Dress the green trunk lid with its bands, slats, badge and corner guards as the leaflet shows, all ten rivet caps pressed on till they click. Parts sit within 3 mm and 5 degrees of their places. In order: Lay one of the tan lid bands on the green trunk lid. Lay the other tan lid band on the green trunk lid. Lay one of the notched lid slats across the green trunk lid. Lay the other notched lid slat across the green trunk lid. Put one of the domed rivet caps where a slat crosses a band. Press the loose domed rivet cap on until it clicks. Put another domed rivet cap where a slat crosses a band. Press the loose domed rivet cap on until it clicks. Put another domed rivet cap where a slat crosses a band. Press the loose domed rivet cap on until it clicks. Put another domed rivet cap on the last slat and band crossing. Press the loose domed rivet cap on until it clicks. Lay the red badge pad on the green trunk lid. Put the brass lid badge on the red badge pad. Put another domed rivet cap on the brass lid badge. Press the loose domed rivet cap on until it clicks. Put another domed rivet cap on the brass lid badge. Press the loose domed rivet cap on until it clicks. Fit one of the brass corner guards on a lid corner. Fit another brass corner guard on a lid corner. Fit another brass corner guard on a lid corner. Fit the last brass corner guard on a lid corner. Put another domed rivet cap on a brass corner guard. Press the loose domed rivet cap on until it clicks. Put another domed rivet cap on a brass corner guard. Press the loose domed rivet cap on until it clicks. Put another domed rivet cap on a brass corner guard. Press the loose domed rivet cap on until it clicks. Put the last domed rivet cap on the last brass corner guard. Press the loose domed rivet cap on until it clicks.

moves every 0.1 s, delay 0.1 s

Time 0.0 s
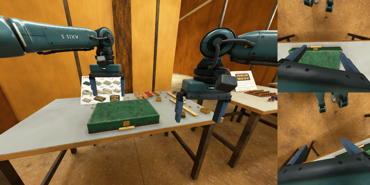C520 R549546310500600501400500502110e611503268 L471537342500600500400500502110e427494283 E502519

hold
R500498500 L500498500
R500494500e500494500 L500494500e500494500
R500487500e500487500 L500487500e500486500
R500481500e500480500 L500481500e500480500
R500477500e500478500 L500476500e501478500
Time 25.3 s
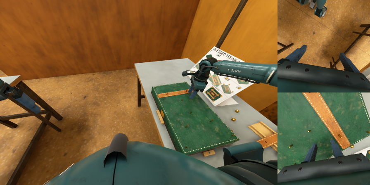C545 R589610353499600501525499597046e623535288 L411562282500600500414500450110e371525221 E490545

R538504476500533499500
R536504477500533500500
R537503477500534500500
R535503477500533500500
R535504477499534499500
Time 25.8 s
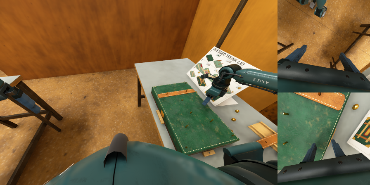C545 R609612341500600501576500565050e632537272 L411562282500600500414500450110e371525221 E490545

R534504478499533499500
R535503478500534499500
R535503478500534500500
R536504478500534500500
R535504478500534500500
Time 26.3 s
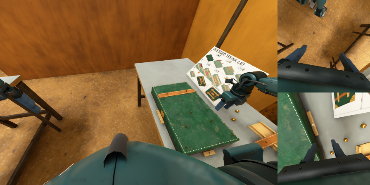C545 R628613330500600501600500510050e636539257 L411562282500600500414500450110e371525221 E490545

R535503477500534499500e502505478 Le500500501
R536503477500533499500e501507478
R536504477500533500500
R538504476499533500500
R539504475499533500500
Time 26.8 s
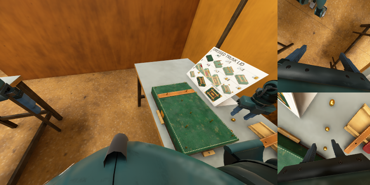C545 R645616320500600501590500457050e637541246 L411563282500600500414500450110e370525221 E490545

R540504474500532500500
R541504473500531499500
R543504473500529499500e500504493
R544504473500527499500
R542505474500519500500
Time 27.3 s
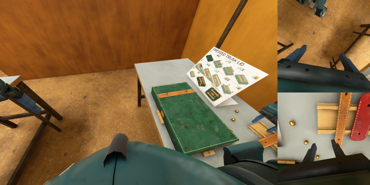C545 R668618305500600500546500411050e637542240 L411563282500600500414500450110e370525221 E490545

R538507476500511500500
R527508483500504499500
R516508490500501499500
R508506496
R504503499
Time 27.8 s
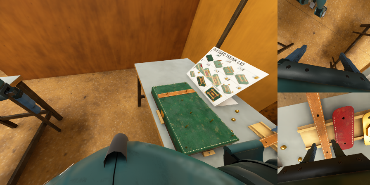C545 R685622295500600500528500404050e637542242 L411562282500600500414500450110e370525221 E490545

R501501500
hold
hold
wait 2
R502504502
R504509504501500500500
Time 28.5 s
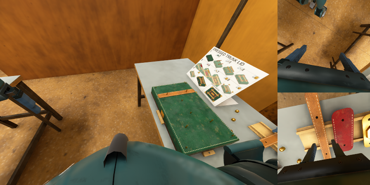C545 R686622295500600500528500404050e637542243 L411562282500600500414500450110e370525221 E490545

R504514504
R504517502
R502514501500500499500
R501510501e500496511
R500505500
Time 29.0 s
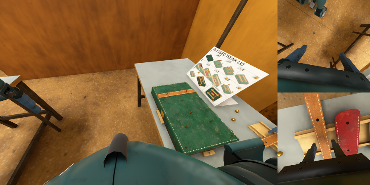C545 R687629296500600501528501404050e637543249 L411562282500600500414500450110e370525221 E490545

hold
hold
R500500500500500500460
R500500500500500500460
R500500500500500500460
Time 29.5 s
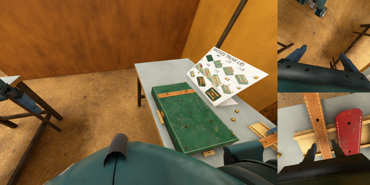C545 R687631296500600500528500404046e637542251 L411563282500600500414500450110e370525221 E490545

R500500500500500500463
hold
hold
R499493500
R496484500
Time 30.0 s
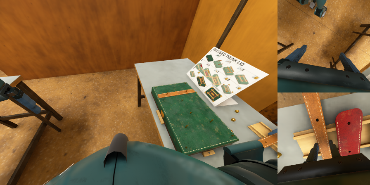C545 R687631296500600500528500404035e637542251 L411563282500600500414500450110e370525221 E490545

R485472501500497501500
R473463504500495501500
R459463507500493500500
R447470509500491500500
R439480510499489501500
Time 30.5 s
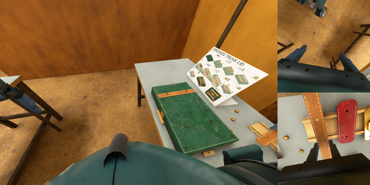C545 R674615298501600501536500407035e637540237 L411563282500600500414500450110e370525221 E490545

R435488510499489501500
R434493510500489501500e499498490
R434495510500488502500e499501496
R434495511500487502500e501501503
R433495511499487501500e502500510
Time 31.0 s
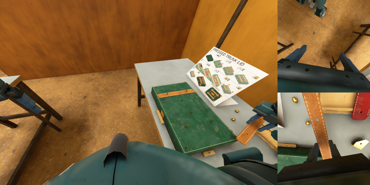C545 R645609302501600501552500415035e636537229 L411562282500600500414500450110e371525221 E490545

R433495511500487501500e503501516
R434495511500487501500e503501521
R434495511500487501500e503502529
R435494511500488501500
R435494511500489500500
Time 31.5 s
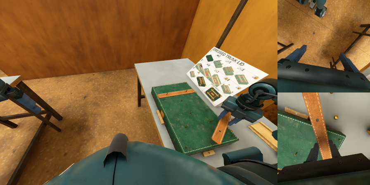C545 R607606307500600501572500431035e637537238 L411563282500600500414500450110e370525221 E490545

R435494510499490500500
R434495511499490500500
R436496511500492501500
R443498509500494501500
R452500507
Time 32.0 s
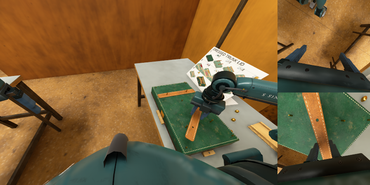C545 R574603312500600500583500444035e634538265 L411563282500600500414500450110e371525220 E490545

R465502506500499500500
R478504504e489499524
R490503502
R496501501
R499501500
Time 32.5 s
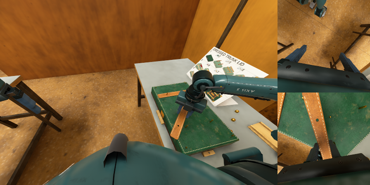C545 R560604314500600500584500445035e627539282 L411563282500600500414500450110e371525221 E490545

hold
hold
hold
B501501498
B502502491
B505503482
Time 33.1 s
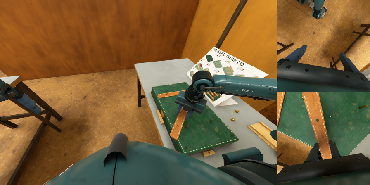C545 R560605314500600500584500445035e627539282 L411563282500600500414500450110e371525220 E490545

B507505471
B510506462
B513508452
B515509445
B517510438
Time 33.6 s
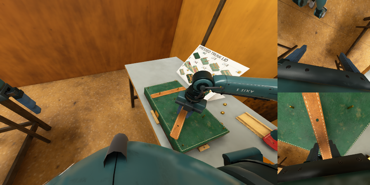C545 R560604314500600500584500445035e627539284 L411563282500600500414500450110e371525217 E490545

B519511432
B521512424
B521513420
B522513418
B523513416
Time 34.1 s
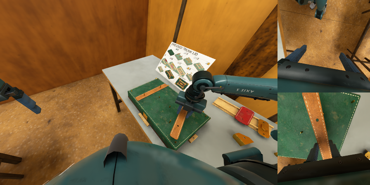C546 R560604314500600500584500445035e626539285 L411563282500600500414500450110e372525216 E490545

B523514415
B523513416
B523513418
B522513420
B520512426
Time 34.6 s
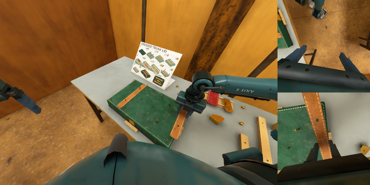C545 R560604314500600500584500445035e626539284 L411563282500600500414500450110e372525216 E490545

B518511431
B517510437
B515509444
B513508452
B510507461
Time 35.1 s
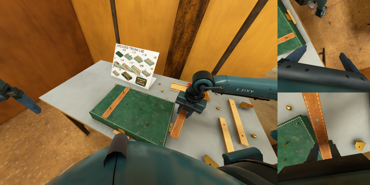C546 R560605314500600500584500445035e627539283 L411563282500600500414500450110e371525217 E490545

B508505471
B505503481
B502501490
hold
hold
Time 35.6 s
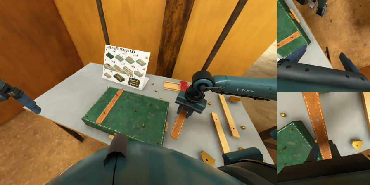C546 R560605314500600500584500445035e627539282 L411563282500600500414500450110e371525220 E490545

hold
hold
R496496501
R489493502500499500500
R475495504500496500500
R462500506500494500500
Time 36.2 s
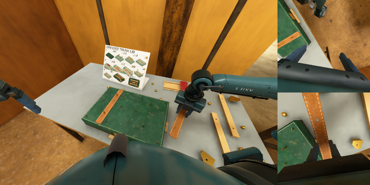C545 R558603314500600500584500446035e626539284 L411563282500600500414500450110e370525221 E490545

R453504508500492500500
R450506508500490500500
R448507508500489500500e455504541
R449507508500490500500e454503536
R453506508501492501500e458504528
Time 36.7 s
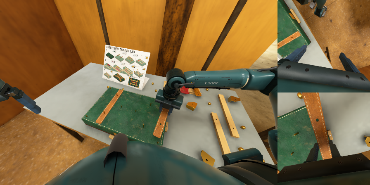C545 R535605317501600499591499459035e608541304 L411563282500600500414500450110e370525221 E490545

R460506506501494501500e463505521
R473504504e474503513
R483502503
R491501502
R496501501
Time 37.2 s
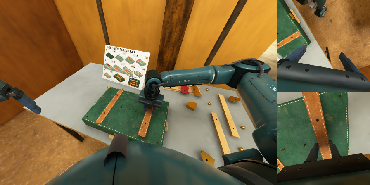C545 R517608320500600500594500467035e591543314 L411563282500600500414500450110e371525221 E490545

R499500500
hold
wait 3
R500501500
R499503499500499501500
R499505498
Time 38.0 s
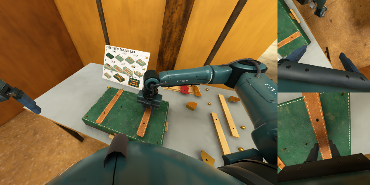C545 R516608320500600500594500467035e590543315 L411563282500600500414500450110e370525221 E490545

R500505499
R500505500
R500506500
R500506500
R500505500501500500500
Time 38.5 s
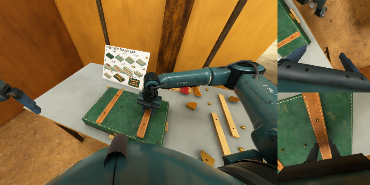C545 R515611320499600500595501468035e590544315 L411563282500600500414500450110e370525220 E490545

R500505500
R500505500
R500505500
R500506500
R500506500
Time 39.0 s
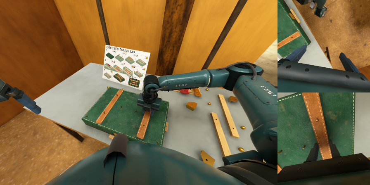C545 R515613320499600501595501468035e590546315 L411563282500600500414500450110e370525221 E490545

R501506500
R501505500
R501505500
R500504500
hold
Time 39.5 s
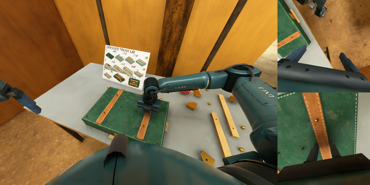C545 R515616320499600501595501467035e590547314 L411563282500600500414500450110e370525220 E490545

hold
hold
R500500499500500500510
hold
hold
hold
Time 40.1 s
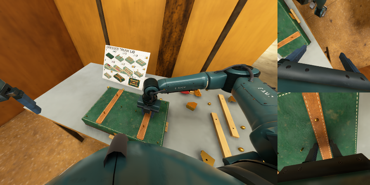C545 R515617319499600501595501468044e590548314 L411563282500600500414500450110e370525221 E490545

hold
hold
R503493500
R508486499
R523484496
R540487493
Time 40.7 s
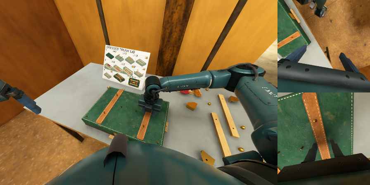C545 R518613319499600501595501468045e591546314 L411563282500600500414500450110e371525220 E490545

R555495491499499500500
R562503490e553494460
R564509488499498499500e551494454
R563509488
R564509488
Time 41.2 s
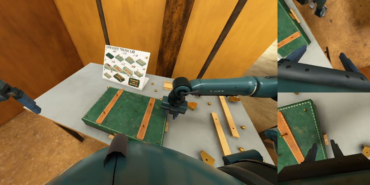C545 R547613315499600500595501470045e616543297 L411563282500600500414500450110e370525220 E490545

R564510489499499500500
R564510488499498500500
R564509488
R563509488500499499500
R564509489500499499500
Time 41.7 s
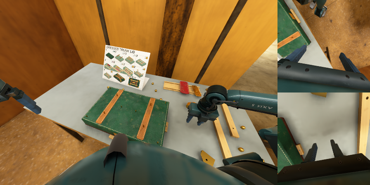C545 R580618309499600500596501472045e634540266 L411563282500600500414500450110e370525220 E490545

R563509489500498500500e507493452
R563508489e503495458
R555507490e501497466
R547507491
R533505494
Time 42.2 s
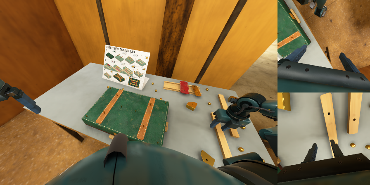C545 R609622305500600500596500473045e637536242 L411562282500600500414500450110e370525221 E490545

R522503496
R512501499
R505501499
hold
hold
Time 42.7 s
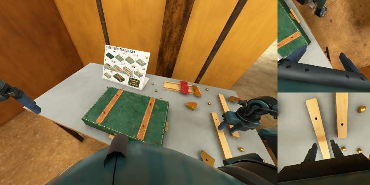C545 R620623303500600500596500474045e637535238 L411563282500600500414500450110e370525221 E490545

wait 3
R497505501
R495511502
R496518502500499500500
R499521501
R499518500
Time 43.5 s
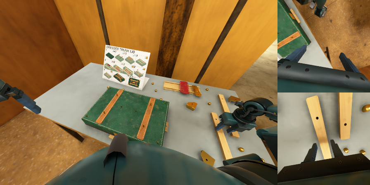C545 R619628304500600500597500474045e637535241 L411563282500600500414500450110e370525221 E490545

R500512499
R500506500
hold
hold
R500500500500500500460
